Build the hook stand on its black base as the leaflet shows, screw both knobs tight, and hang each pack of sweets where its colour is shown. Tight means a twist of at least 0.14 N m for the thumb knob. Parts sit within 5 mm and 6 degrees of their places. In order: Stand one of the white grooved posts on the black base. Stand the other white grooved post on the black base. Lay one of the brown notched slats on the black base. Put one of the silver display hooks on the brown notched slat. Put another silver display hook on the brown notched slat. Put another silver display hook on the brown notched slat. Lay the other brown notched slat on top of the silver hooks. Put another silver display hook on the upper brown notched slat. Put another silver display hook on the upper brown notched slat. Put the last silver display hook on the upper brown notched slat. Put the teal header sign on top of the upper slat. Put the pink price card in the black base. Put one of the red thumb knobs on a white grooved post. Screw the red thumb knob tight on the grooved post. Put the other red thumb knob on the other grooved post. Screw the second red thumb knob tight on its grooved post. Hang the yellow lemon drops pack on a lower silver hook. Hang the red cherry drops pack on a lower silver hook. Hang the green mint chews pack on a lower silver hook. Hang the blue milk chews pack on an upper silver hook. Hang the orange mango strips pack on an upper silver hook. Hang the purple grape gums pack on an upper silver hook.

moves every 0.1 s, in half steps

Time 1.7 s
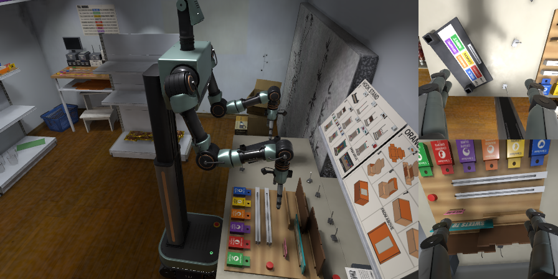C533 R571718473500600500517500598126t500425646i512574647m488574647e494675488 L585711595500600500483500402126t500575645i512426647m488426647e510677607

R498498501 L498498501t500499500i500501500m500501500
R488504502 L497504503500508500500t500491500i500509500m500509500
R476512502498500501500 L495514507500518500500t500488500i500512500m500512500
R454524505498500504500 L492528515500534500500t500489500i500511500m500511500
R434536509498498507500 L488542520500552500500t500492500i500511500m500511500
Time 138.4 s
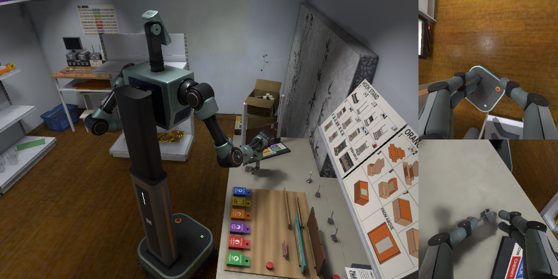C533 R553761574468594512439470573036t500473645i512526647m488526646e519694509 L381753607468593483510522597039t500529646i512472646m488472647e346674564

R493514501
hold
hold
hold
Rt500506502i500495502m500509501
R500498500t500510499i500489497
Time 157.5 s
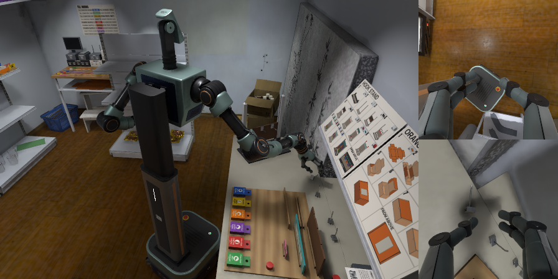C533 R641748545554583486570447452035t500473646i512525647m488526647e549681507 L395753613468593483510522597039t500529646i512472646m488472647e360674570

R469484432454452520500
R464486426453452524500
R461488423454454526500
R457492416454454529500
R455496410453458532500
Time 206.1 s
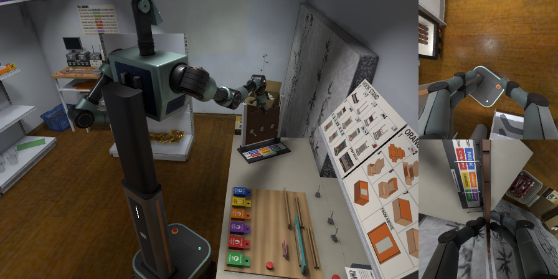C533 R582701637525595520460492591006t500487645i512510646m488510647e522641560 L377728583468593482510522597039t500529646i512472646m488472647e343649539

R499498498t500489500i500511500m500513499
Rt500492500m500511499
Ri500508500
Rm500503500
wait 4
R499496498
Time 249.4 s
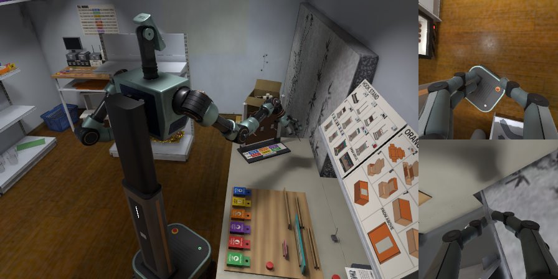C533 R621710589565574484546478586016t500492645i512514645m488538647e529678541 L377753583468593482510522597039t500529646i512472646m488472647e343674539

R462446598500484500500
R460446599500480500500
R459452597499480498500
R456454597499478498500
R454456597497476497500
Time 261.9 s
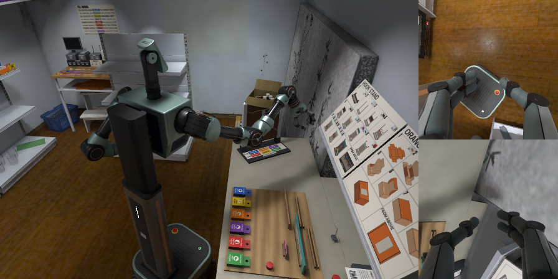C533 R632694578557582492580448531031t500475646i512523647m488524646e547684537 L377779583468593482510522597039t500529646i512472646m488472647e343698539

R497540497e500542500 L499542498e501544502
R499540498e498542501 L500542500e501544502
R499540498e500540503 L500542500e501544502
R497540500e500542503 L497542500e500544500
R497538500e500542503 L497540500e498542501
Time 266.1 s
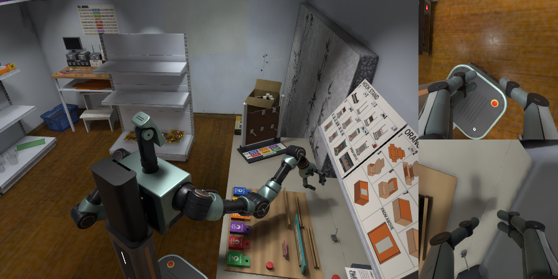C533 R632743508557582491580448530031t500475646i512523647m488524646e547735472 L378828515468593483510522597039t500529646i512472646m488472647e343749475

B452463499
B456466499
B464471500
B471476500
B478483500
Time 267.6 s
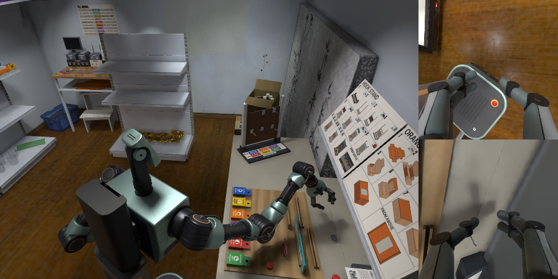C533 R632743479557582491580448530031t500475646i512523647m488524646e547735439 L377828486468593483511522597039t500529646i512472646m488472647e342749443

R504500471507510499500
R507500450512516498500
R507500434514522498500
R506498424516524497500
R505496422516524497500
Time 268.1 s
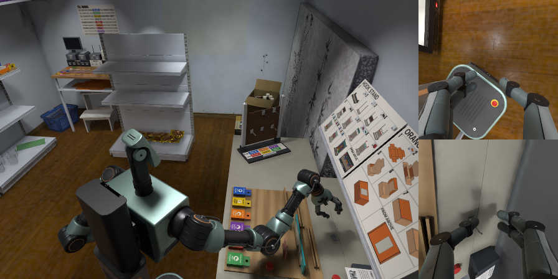C533 R634744464557582491582444509031t500475646i512523647m488524646e550738427 L377828486468593483511522597039t500529646i512472646m488472647e342749443

R501492433513522497500
R497492450510516499500
R495494473506510500500
R498496488
hold
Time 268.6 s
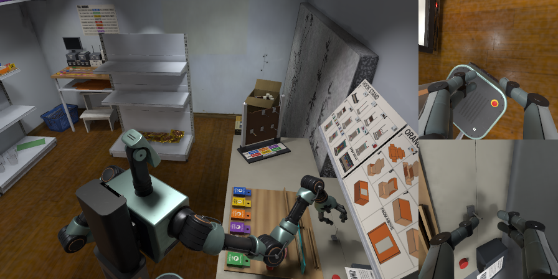C533 R634743455556582490582443497031t500475646i512523647m488524646e552738416 L377828486468593483511522597039t500529646i512472646m488472647e342749443

hold
hold
hold
R513502502502502499500
R528510505503502497500
R534526506503502497500
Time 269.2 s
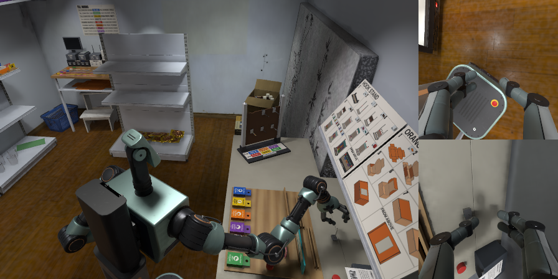C533 R638745455557582490582443496031t500475646i512523647m488524646e552738417 L377828486468593483511522597039t500529646i512472646m488472647e342749443

R533540501502502499500
R519542489502502499500
R505532475
R497520466
R494510465
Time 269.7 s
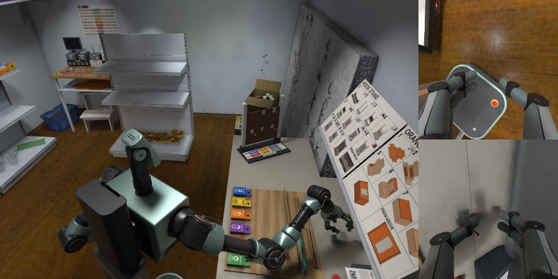C533 R642754450557582490581442494031t500475646i512523647m488524646e552740413 L377828486468593483511522597039t500529646i512472646m488472647e342749443

R494506465
R496504464
R496504464
R496502467
R496488480505496503500
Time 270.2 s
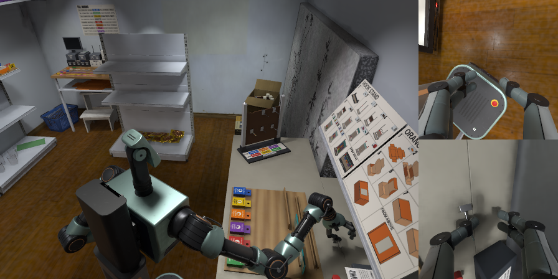C533 R641755442557582491582442494031t500475646i512523647m488524646e552740402 L377828486468593483511522597039t500529646i512472646m488472647e342749443

R494476492511490507500
R492482499522482513500
R489496499530474520500
R489504496535468523500
R487504498537468522500
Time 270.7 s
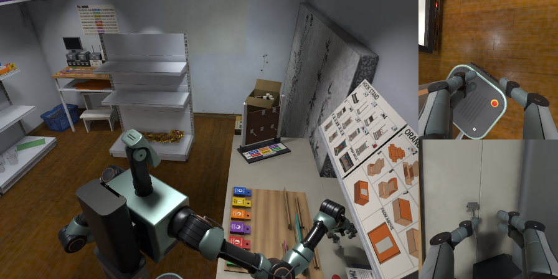C533 R639754442543588521590456500031t500475646i512523647m488524646e554732388 L377828486468593483511522597039t500529646i512472646m488472647e342749443

R487504498538468523500
R487504498538468523500
R490504498538468523500
R490506498537470522500
R492504499531474518500
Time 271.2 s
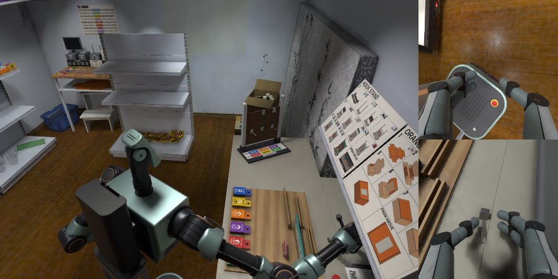C533 R636756442514580558595472515031t500475646i512523647m488524646e554725380 L377828486468593483511522597039t500529646i512472646m488472647e342749443

R493504501524478513500
R494500502514486507500
R494500502505494503500
hold
hold
R499498498500500500500
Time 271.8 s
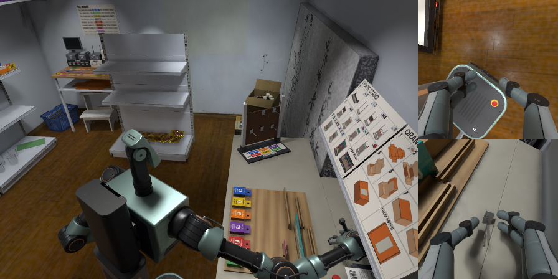C533 R635756443505575566595476520031t500475646i512523647m488524646e556725384 L377828486468593483511522597039t500529646i512472646m488472647e342749443

hold
hold
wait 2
R497496503
R497494503
hold
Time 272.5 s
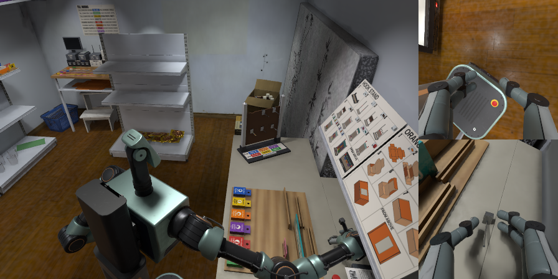C533 R635756443505575566595476520031t500475646i512523647m488524646e556725385 L377828486468593483511522597039t500529646i512472646m488472647e342749443

hold
hold
R499504508
R500514516
R500520521
R501522523
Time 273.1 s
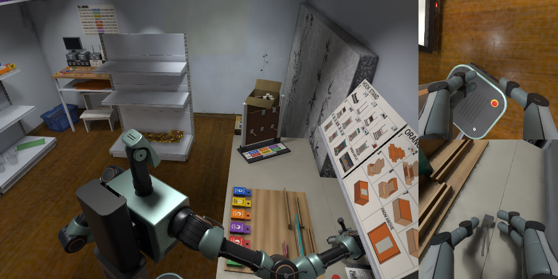C533 R635760446505575566595476520031t500475646i512523647m488524646e556726387 L377828486468593483511522597039t500529646i512472646m488472647e342749443

R498520523
R499516517
hold
R497500503
hold
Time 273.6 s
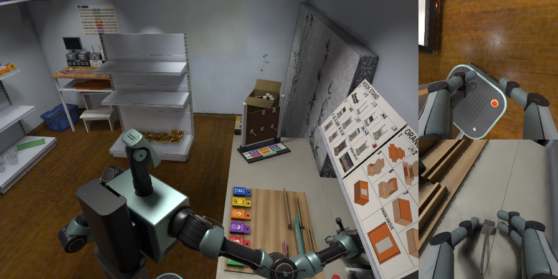C533 R635763449505575566595476520031t500475646i512523647m488524646e556728390 L377828486468593483511522597039t500529646i512472646m488472647e342749443

hold
Rt500508500m500495501
Rt500511498m500489497
Rt500512498
Rt500512497m500490496
Rt500511497m500490496
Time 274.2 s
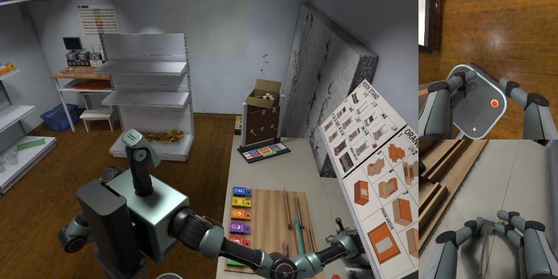C533 R635763449505575566595476520017t500485645i512523647m488516645e556728390 L377828486468593483511522597039t500529646i512472646m488472647e342749443

Rt500510498
Rt500510497
Rt500511497
hold
Rm500488496
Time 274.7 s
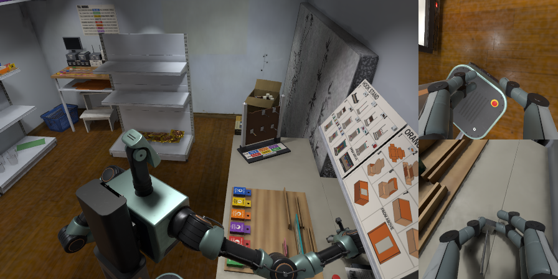C533 R635763449505575566595476520015t500489645i512523647m488518645e556728390 L377828486468593483511522597039t500529646i512472646m488472647e342749443

hold
hold
R499484498
R499474498
R497470500
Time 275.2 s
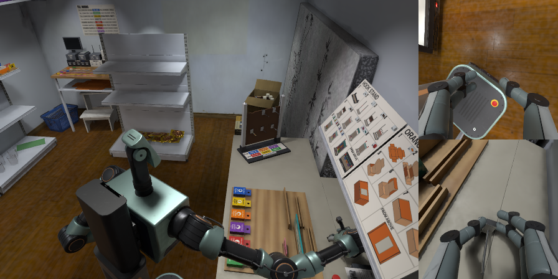C533 R635761449505575566595476520015t500489645i512523647m488518645e556727390 L377828486468593483511522597039t500529646i512472646m488472647e342749443

R497474500
R498482501
hold
hold
R497496500
R496496501
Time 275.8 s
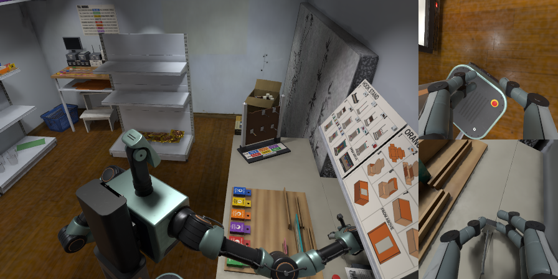C533 R635758449505575566595476520015t500489645i512523647m488518645e557726390 L377828486468593483511522597039t500529646i512472646m488472647e342749443

R492492515504498502500
R489488533508496501500
R480482556513492502500
R471476577517490504500
R462468592519488504500
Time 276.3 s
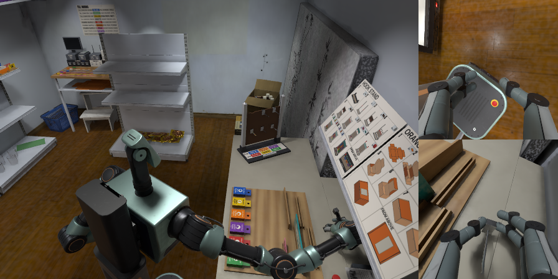C533 R632754461500569572594476523015t500489645i512523647m488518645e557728395 L377828486468593483511522597039t500529646i512472646m488472647e342749443

R455464598522486505500
R446464600521484506500
R440464600519484510500
R435464597516484510500
R433466591513484510500
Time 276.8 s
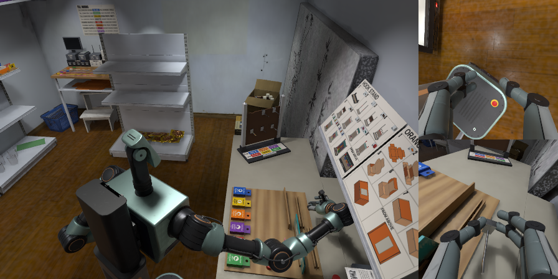C533 R618745487485555582592478532015t500489645i512523647m488518645e556732407 L377828486468593483511522597039t500529646i512472646m488472647e342749443

R429466589509484511500
R425466587506484510500
R425464584504486507500
R425460584504486505500
R426454583503486500500
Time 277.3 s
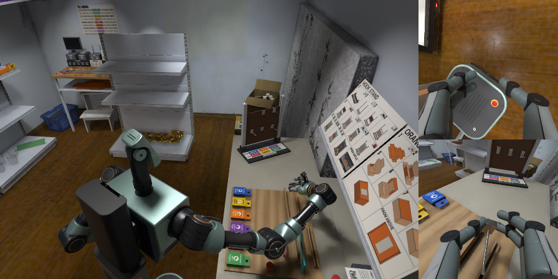C533 R598737511470549582589483543014t500489645i512523647m488518645e553735423 L377828486468593483511522597039t500529646i512472646m488472647e342749443

R429448581503488497500
R431442579503488495500
R435438575505488493500
R441438566505490490500
R448442557505492490500
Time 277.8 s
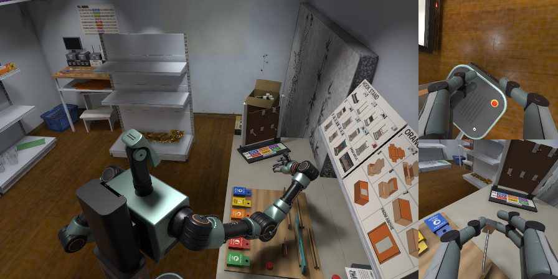C533 R581722532463548580582477552014t500489645i512523647m488518645e548731441 L377828486468593483511522597039t500529646i512472646m488472647e342749443

R463456539505496493500
R475468523505498496500
R488484510
hold
R499498498
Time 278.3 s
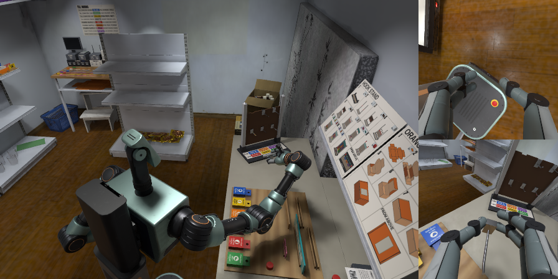C533 R575715538463547580580473553014t500489645i512523647m488518645e546729446 L377828486468593483511522597039t500529646i512472646m488472647e342749443

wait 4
R500498497
hold
hold
hold
B503502500
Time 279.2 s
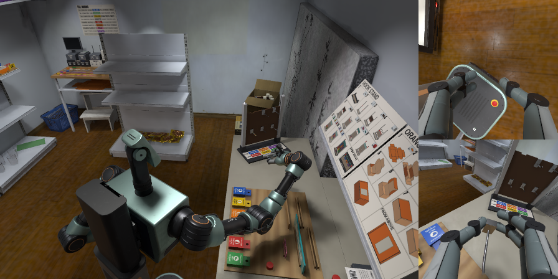C533 R576715538463547580580473553014t500489645i512523647m488518645e546729446 L377828486468593483511522597039t500529646i512472646m488472647e342749443

B511506500
R498500501 B523513500
B535519501
R498504510497498500500 B544525501
B551528501
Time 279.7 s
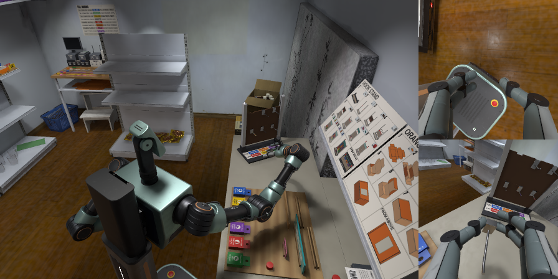C533 R578715556462547580580473554014t500489645i512523647m488518645e549729462 L380828505468593483511522597039t500529646i512472646m488472647e345749458

B555531500
R500498500 B555531501
B553530501
B548526501
B541523501
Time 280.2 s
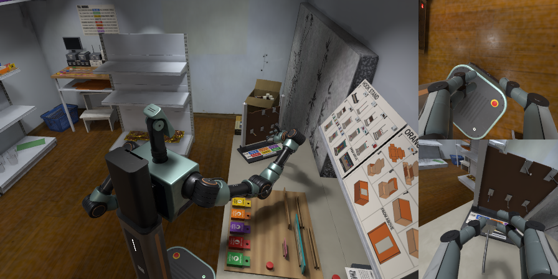C533 R583716589462548579580473554014t500489645i512523647m488518645e554728494 L386828536468593482510522597039t500529646i512472646m488472647e350749490

B531517501
B519510500
B507504500
hold
hold
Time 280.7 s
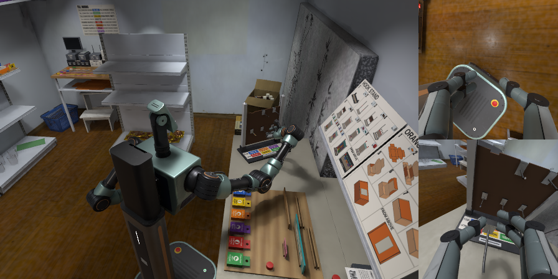C533 R584715595462548579579473554014t500489645i512523647m488518645e556729504 L386828543468593483510522597039t500529646i512472646m488472647e352749500

hold
hold
hold
hold
hold
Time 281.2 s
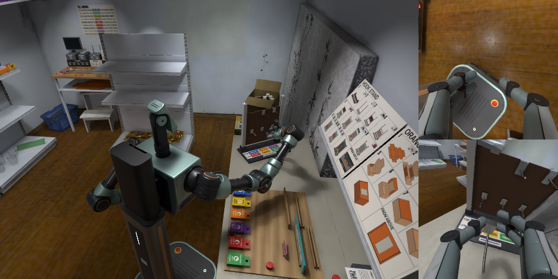C533 R584715596462548579579473554014t500489645i512523647m488518645e556728504 L387828543468593482510522597039t500529646i512472646m488472647e352749500

hold
hold
R497498500
R489492509
R480484520500498500500
R469470531
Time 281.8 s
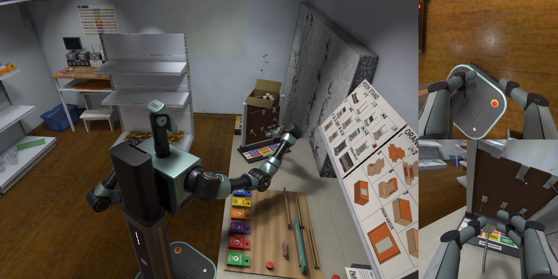C533 R582714599461548579579473555014t500489645i512523647m488518645e555728506 L387828543468593482510522597039t500529646i512472646m488472647e352749500

R460456542503500500500
R456438550504502502500
R456426556504504502500
R457420560506508500500
R456424563509508498500
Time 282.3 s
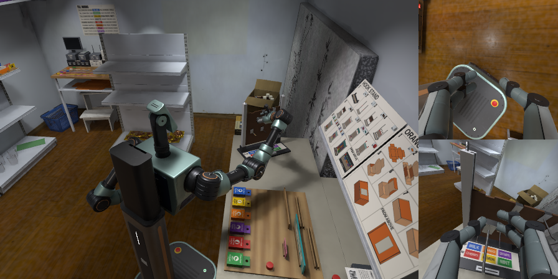C533 R571696614464544582581471551014t500490645i512523647m488518645e549719518 L387828544468593482510522597039t500529646i512472646m488472647e352749500

R458438562509504495500
R460450558508502494500
R463464549506502492500
R472478535505500493500
R484488519
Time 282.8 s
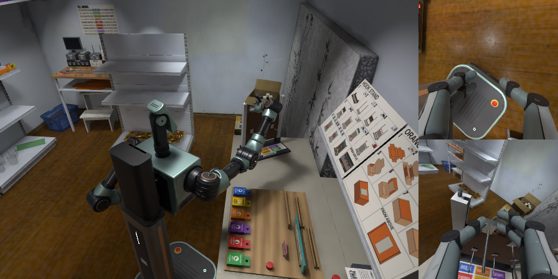C533 R562687627467542585580464549014t500490645i512523647m488518645e542710527 L386828544468593482510522597039t500529646i512472646m488472647e352749500

R494494505502500499500
R499498498
hold
R499498498
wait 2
R500502497
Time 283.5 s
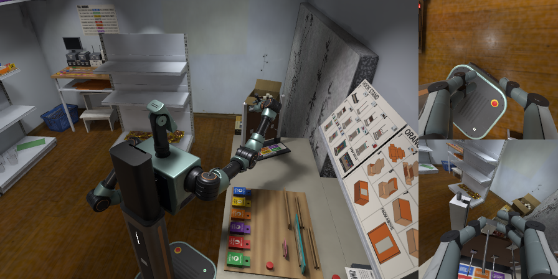C533 R562686628467541585580464548014t500490645i512523647m488518645e542709527 L387828543468593482510522597039t500529646i512472646m488472647e352749500

R499508496
R499510496
R500510497498500501500
R502508496500500503500
R500510494
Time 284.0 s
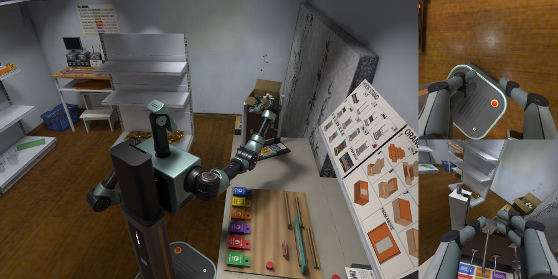C533 R562689628467541585580465549014t500490645i512523647m488518645e542711527 L387828544468593482510522597039t500529646i512472646m488472647e352749500

R499510496
R499508498
R497506500
R497502500
R497500503
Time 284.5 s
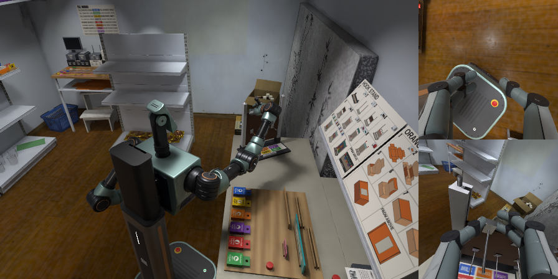C533 R562692628467541585580465548014t500490645i512523647m488518645e541713527 L387828544468593482510522597039t500529646i512472646m488472647e352749500

hold
R497500500
R499502498
R500504497
R500502497
